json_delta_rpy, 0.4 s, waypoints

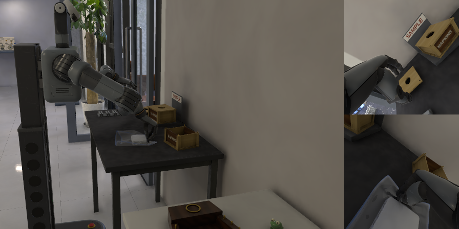R 480 16 840, -10 1 -99, 99 -4 -10, 0, tips 16 42 124, 24 50 125, 6 48 125, -13 48 121. L 433 521 984, 25 21 -95, -97 -1 -26, 66, tips 16 -5 123, 27 -88 125, 6 -88 124, -16 -88 121. Base. Camera 151 -1732 1460, 25 93 -26, 97 -25 2

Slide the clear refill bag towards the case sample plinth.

{"right": {"position": {"x": -5.7, "y": 0.7, "z": 0.6}, "rotation": {"roll": 0.1, "pitch": -0.8, "yaw": 0.0}, "grip": 0.33, "thumb": {"thumb_x": 1.6, "thumb_y": -19.9, "thumb_z": 0.3}, "index": {"index_x": 2.0, "index_y": 22.5, "index_z": 0.1}, "middle": {"middle_x": 0.0, "middle_y": 23.9, "middle_z": -0.1}, "ring": {"ring_x": -2.5, "ring_y": 26.2, "ring_z": 0.2}}, "left": {"position": {"x": -0.1, "y": -0.1, "z": 0.1}, "thumb": {"thumb_x": 0.1, "thumb_y": 0.2, "thumb_z": 0.0}, "index": {"index_x": 0.4, "index_y": -0.2, "index_z": 0.0}, "middle": {"middle_x": 0.0, "middle_y": -0.2, "middle_z": 0.0}, "ring": {"ring_x": -0.5, "ring_y": -0.1, "ring_z": -0.2}}}
